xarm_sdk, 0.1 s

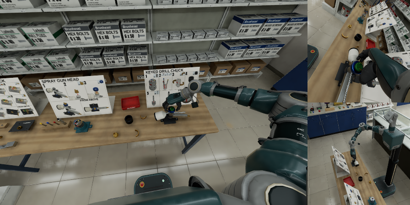R 487 -185 146, -1 0 -100, 22 98 0, 54, tips 15 12 124, 24 81 125, 6 82 125, -10 41 65, -22 40 59. Base. Head -8 52. Camera 127 -16 709, 61 -8 -79, -14 -99 0
arm.set_servo_cartesian([487.2, -184.5, 146.2, -179.8, -0.6, 167.4])
arm.set_gripper_position(482)
arm.move_thumb(14.8, 12.1, 124.2)
arm.move_index(23.7, 81.3, 125.3)
arm.move_middle(6.5, 81.8, 124.9)
arm.move_ring(-9.9, 41.1, 64.8)
arm.move_little(-21.8, 39.8, 58.5)
base.move(0.0, 0.0, 0.0)
head.move(-8.0, 52.0)

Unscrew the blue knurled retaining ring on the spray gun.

arm.set_servo_cartesian([487.8, -183.6, 146.6, -179.9, -0.2, 149.9])
arm.set_gripper_position(481)
arm.move_thumb(15.0, 11.5, 124.1)
arm.move_index(23.6, 81.1, 125.3)
arm.move_middle(6.5, 81.9, 124.9)
arm.move_ring(-9.9, 40.9, 66.3)
arm.move_little(-20.9, 39.7, 58.6)
base.move(0.0, 0.1, 0.0)
